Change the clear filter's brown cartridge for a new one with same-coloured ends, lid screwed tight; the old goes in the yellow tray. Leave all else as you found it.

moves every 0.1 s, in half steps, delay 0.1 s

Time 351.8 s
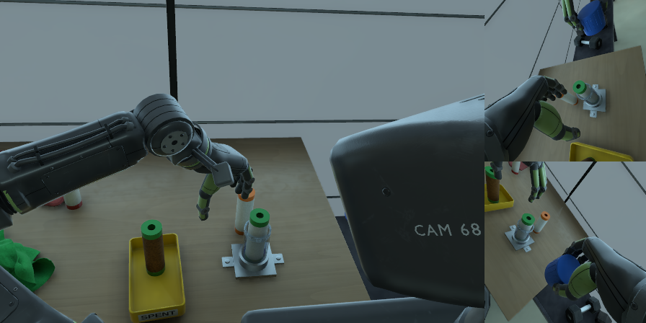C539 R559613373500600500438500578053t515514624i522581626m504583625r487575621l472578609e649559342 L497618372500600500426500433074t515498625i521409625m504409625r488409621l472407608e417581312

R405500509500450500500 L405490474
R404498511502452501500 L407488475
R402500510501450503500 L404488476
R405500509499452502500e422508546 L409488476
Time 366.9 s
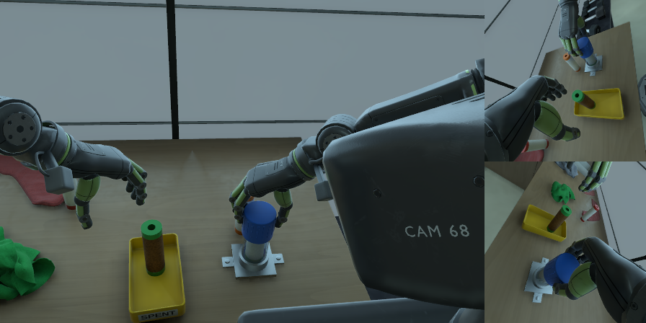C539 R520632378500600500401500515054t515515625i521584626m503584626r488577622l473588610e603541355 L457614362500600500426500433074t515498625i521409625m504409625r488409621l472407608e408582280

R501500498500496500500t500496500i500504500m500504500r500505500l500504499
R501500498500474500500t500488499i500509499m500509499r500514500l500508497
R501498498499446502500t500490499m501509499l500505498
R503496502499420502500t500493500i500502500m501503500r500508499l500501500e525604539
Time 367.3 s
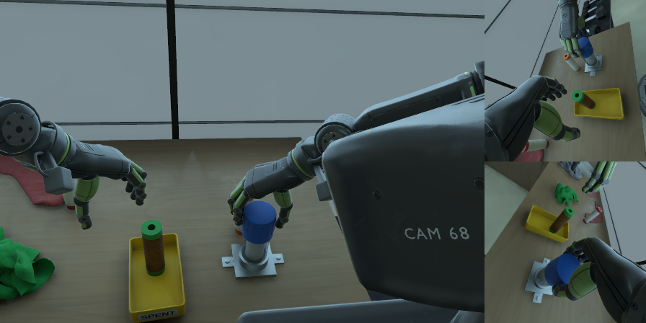C539 R520632377501600500400501501069t515507624i521591626m503590626r488586622l473594607e608552360 L457614362500600500426500433074t515498625i521409625m504409625r488409621l472407608e408582281

R503496502500404500500t500499500i500497500m501499500l500497501
R503496499500396500500m500497500
R502498497500394500500
R502498497500392500500
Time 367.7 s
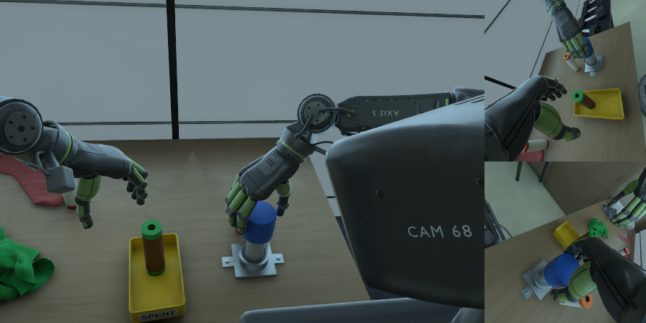C539 R521632378500600500425500434072t515503624i520590625m504591625r488591621l473592608e599569366 L457614362500600500426500433074t515498625i521409625m504409625r488409621l472407608e408582280

R504498498500394500500
R504498498500392500500
R504498498503392499500e394532489
R503498499504394498500
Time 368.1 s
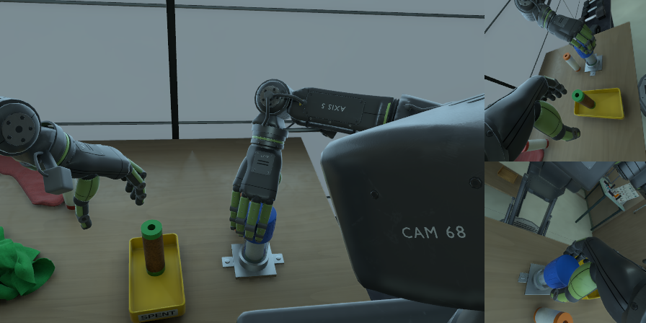C539 R520632378499600499497499400072t515503624i521590625m504590625r488591621l473592608e578576365 L457614362500600500426500433074t515498625i521409625m504409625r488409621l472407608e408582281

R503498499504394498500
R503498499504392498500e430476473
R503498499504394498500e448460475
R503496499501394498500
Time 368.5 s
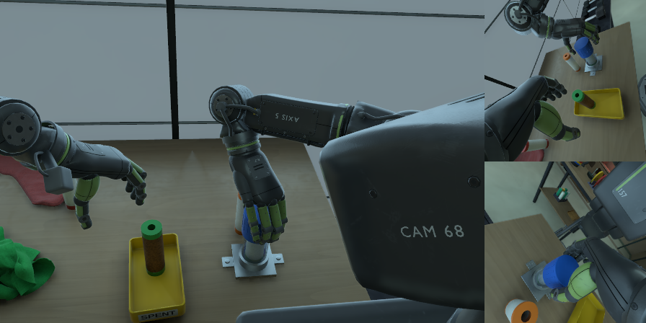C539 R520632378499600500562500421072t515503624i521590625m504590625r488591621l473592608e566575361 L457614362500600500426500433074t515498625i521409625m504409625r488409621l472407608e408582281

R503498499501394498500e493482493
R503498499501392498500e511498505
R503498499500394500500e526502511
R501498498500396500500e537498513
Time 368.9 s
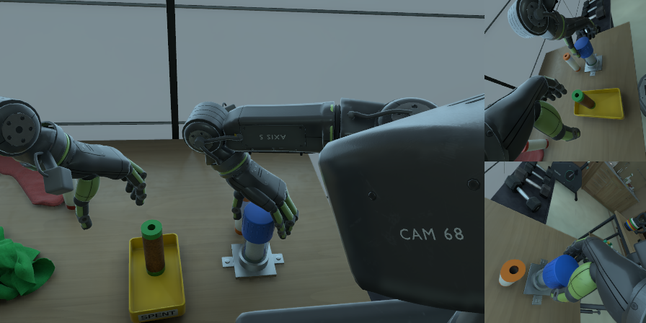C539 R520632378500600500600500501072t515503624i521590625m504590625r488591621l473592608e566570360 L457614362500600500426500433074t515498625i521409625m504409625r488409621l472407608e408582281

R501498498502394501500e544500516
R499498497502394501500e553500517
R499498497500396500500
R501496498500396500500e565458505
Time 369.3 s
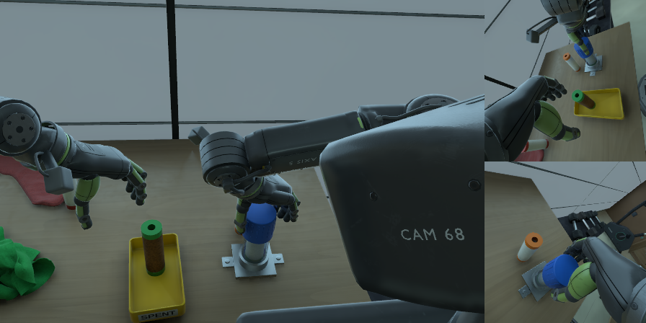C539 R520632378500600500568500574072t515503624i521590625m504590625r488591621l473592608e579568364 L457614362500600500426500433074t515498625i521409625m504409625r488409621l472407608e408582281

R504498498500396500500e577472505
R503498495500394500500
R503498495500394500500
R504496498500394500500
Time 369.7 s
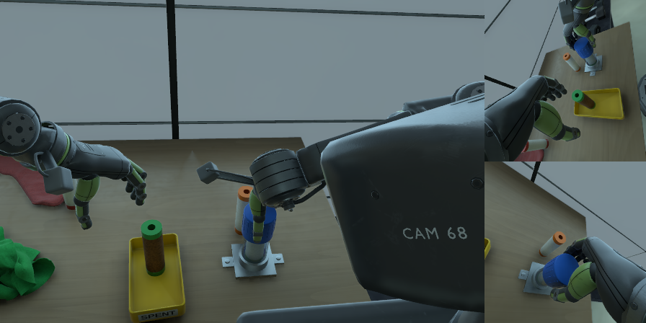C539 R520632378500600500494500600072t515503624i521590625m504590625r488591621l473592608e597564365 L457614362500600500426500433074t515498625i521409625m504409625r488409621l472407608e408582281

R504498498500396500500
R502498497500402500500
R503500499499408502500e547480485
R502498501499420502500e530470486
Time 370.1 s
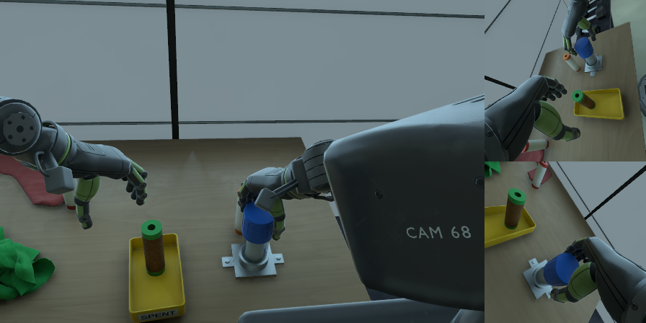C539 R520632377501600500432500573072t515503624i521590625m504590625r488591621l473592608e611566364 L457614362500600500426500433074t515498625i521409625m504409625r488409621l472407608e408582281

R502494501499432502500
R502496501499454502500
R503496502501480503500
R503498499
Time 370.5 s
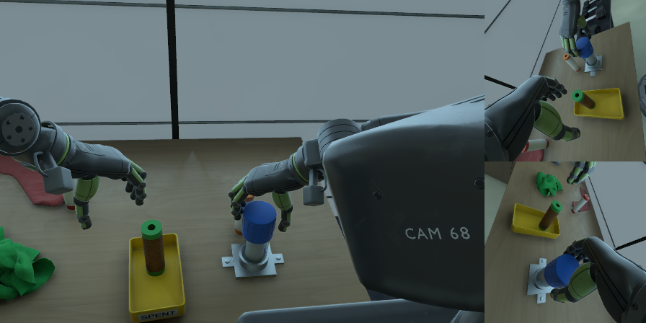C539 R520632377500600500404500529072t515504624i521590625m504590625r488591621l473592608e616564362 L457614362500600500426500433074t515498625i521409625m504409625r488409621l472407608e408582280

hold
hold
hold
R503500499t500506500i500495500m500495500r500494500l500492501
R503502499
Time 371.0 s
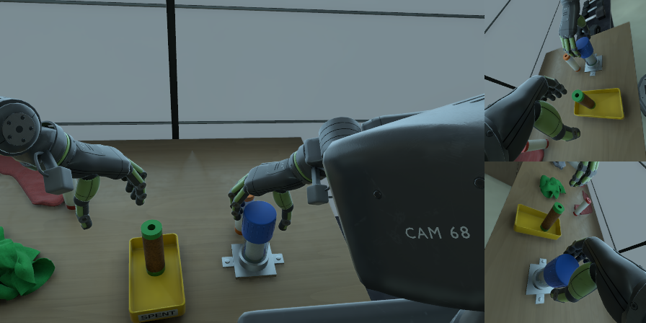C539 R520632378499600500404499529070t515504624i520589625m504590625r488590621l473590608e616564362 L457614362500600500426500433074t515498625i521409625m504409625r488409621l472407608e408582280

Rt500506500i501495500m500495500r500494500l500493501
Rt500505500i501495500m500495500r500495500l500495500
Rt500505500i500495500m500495500r500495500l500495500
R502498497500504500500t500504500i499500500m500495500r500495500l500495500
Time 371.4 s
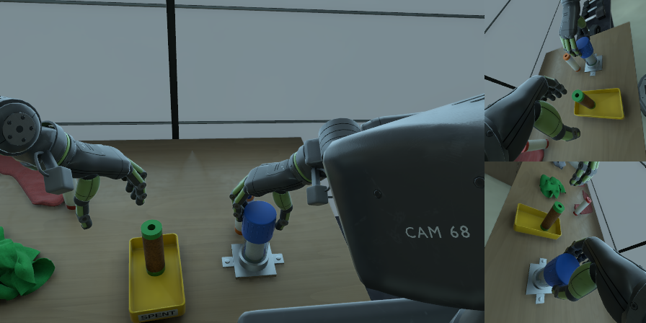C539 R520632378499600500404499529058t515511624i521584625m504583625r488582621l473581609e616564362 L457614362500600500426500433074t515498625i521409625m504409625r488409621l472407608e408582280

R502498497500526500500t500507500i500496500m500498500r500496500l499500500e493492500
R504498498499552497500t502525496i500487499m500494499l500501500
R502500497498574499500t504541489i500477497m500489498e478518510
R501500498500586500500t505544485i499474495m500486496e466542517
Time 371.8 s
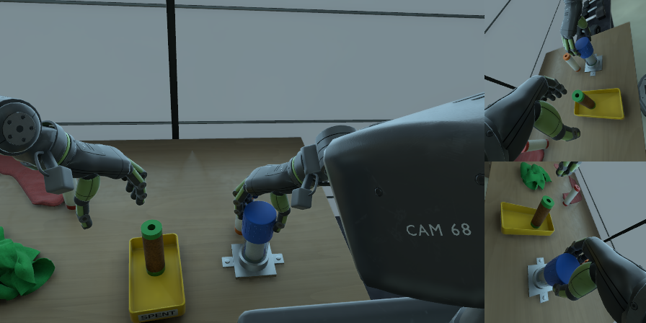C539 R520632377501600500420501560054t515515624i522584625m504584625r488579621l472580609e614564363 L457614362500600500426500433074t515498625i521409625m504409625r488409621l472407608e408582280

R502500501502598501500t505544484i499471494m500483496r500499500l500499500
R501500503500604500500t505544485m501482496r500497500l500497500
R501498503500606500500
R502500504500608500500
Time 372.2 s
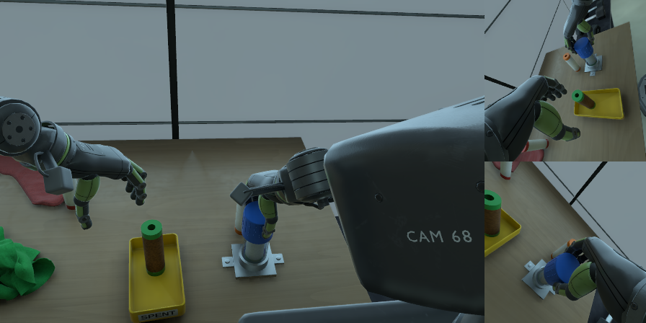C539 R520632377500600500474500597053t516515624i522583625m504583625r488577621l472578609e603567365 L457614362500600500426500433074t515498625i521409625m504409625r488409621l472407608e408582281

R503500502500608500500e403500497
R505500503500608500500
R505500503501608498500e420532493
R506500501499608497500
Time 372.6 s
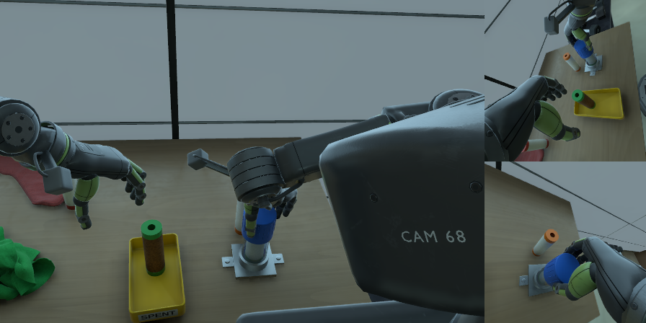C539 R519632378499600500552500585053t515515624i523582625m505582625r488576621l472577609e583568365 L457614362500600500426500433074t515498625i521409625m504409625r488409621l472407608e408582281

R508500503498608499500e434518485
R509500501500606500500e442490480
R510500499500606500500t506546484m500484497e447482479
R509500496498608499500e456490480
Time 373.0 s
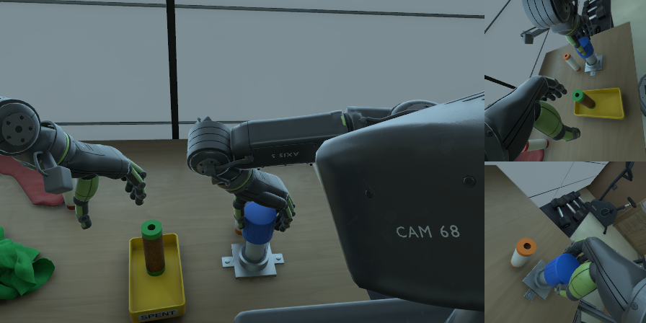C539 R519633379499600501598500522053t512514624i523581625m505582625r488576621l472577609e569572362 L457615362500600500426500433074t515498625i521409625m504409625r488409621l472407608e408582281

R510500495497610501500t512547484i496475495e468500487
R505496496500500500500t522547484i494478495m497483496r500493499e494504499
Rt531546485m498482496e503502502
Rt529547483i493478495m500483496
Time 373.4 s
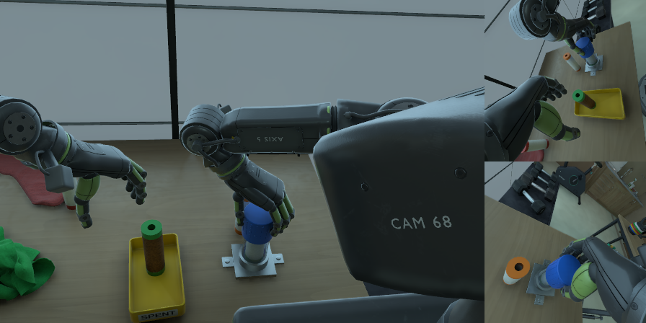C539 R519633379501600502600499494051t503515623i526579625m503583626r487575621l472577609e563570359 L457614362500600500426500433074t515498625i521409625m504409625r488409621l472407608e408582281

Ri494475494r501500500
Rt524548482r500502500
Rt523547483m500485496r500501500
R507496500497504501500t513523497i497488499m500492499
